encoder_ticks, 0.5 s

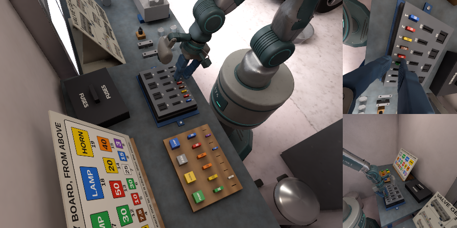R joints -2 -4 137 3 31 82, 408 19 928, 27 4 -96, 95 13 27, 21. Torso joints 64. Camera 602 475 1524, -19 -45 -88, -96 26 7
2027,2007,3611,2083,2398,2976,21,64

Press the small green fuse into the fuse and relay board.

1972,1991,3601,2054,2429,3055,21,64
